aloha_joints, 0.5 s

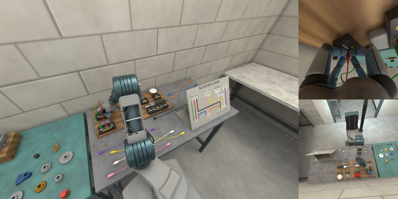R joints -24 34 30 109 -34 17 -90, 680 169 904, 38 48 -79, -22 88 42, 23, tips 0 -18 153, 18 0 152, 0 24 157, -24 0 157. Torso joints 576. Base. Head -28 42. Camera 12 124 1554, 66 -34 -67, -46 -89 0
[-0.424, 0.600, 0.531, 1.905, -0.594, 0.295, -1.579, 0.14, 0.000, -0.018, 0.153, 0.018, 0.000, 0.152, 0.000, 0.024, 0.157, -0.024, 0.000, 0.157, 0.576, 0.000, 0.000, 0.000, -0.483, 0.740]

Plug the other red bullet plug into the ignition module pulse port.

[-0.420, 0.598, 0.504, 1.905, -0.596, 0.323, -1.559, 0.19, 0.000, -0.027, 0.158, 0.026, 0.000, 0.158, 0.000, 0.027, 0.158, -0.027, 0.000, 0.158, 0.575, 0.000, 0.000, 0.000, -0.483, 0.740]
